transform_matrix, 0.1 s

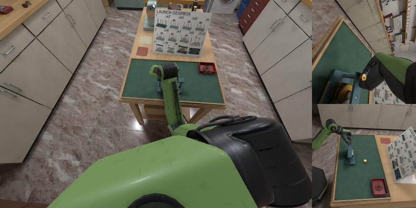R 534 -169 127, 31 -45 -84, 74 67 -9, 11, tips 15 28 125, 15 65 126, 6 44 74, -10 40 66. Base. Camera 110 -18 639, 43 -13 -89, -29 -96 0
matrix: -0.597 0.739 0.311 0.534 0.590 0.668 -0.453 -0.169 -0.543 -0.087 -0.835 0.127; gripper: 0.011; thumb: 0.015 0.028 0.125; index: 0.015 0.065 0.126; middle: 0.006 0.044 0.074; ring: -0.010 0.040 0.066
base: 0.000 0.000 0.000

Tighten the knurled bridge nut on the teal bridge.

matrix: -0.363 0.924 0.120 0.535 0.878 0.382 -0.288 -0.171 -0.312 0.001 -0.950 0.128; gripper: 0.000; thumb: 0.016 0.036 0.123; index: 0.017 0.055 0.123; middle: 0.006 0.044 0.073; ring: -0.010 0.040 0.065
